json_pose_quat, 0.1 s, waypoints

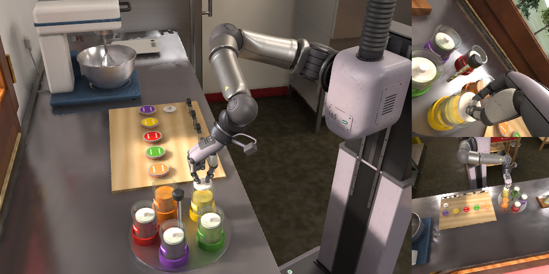R 534 -35 987, 0 0 -100, 94 -34 0, 3, tips 13 28 104, 13 48 105, 6 38 53, -8 36 47. Base. Camera 964 690 1658, -44 -72 -55, -85 52 0
{"arm": {"position": [0.534, -0.035, 0.987], "rotation": [0.002, -0.818, -0.575, -0.001], "gripper": 0.003, "thumb": [0.013, 0.028, 0.104], "index": [0.013, 0.048, 0.105], "middle": [0.006, 0.038, 0.053], "ring": [-0.008, 0.036, 0.047]}, "base": [0.000, 0.000, 0.000]}

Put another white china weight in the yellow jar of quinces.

{"arm": {"position": [0.535, -0.034, 0.965], "rotation": [0.002, -0.817, -0.576, -0.002], "gripper": 0.001, "thumb": [0.014, 0.039, 0.100], "index": [0.015, 0.037, 0.101], "middle": [0.006, 0.037, 0.053], "ring": [-0.008, 0.034, 0.048]}, "base": [-0.001, 0.000, -0.001]}
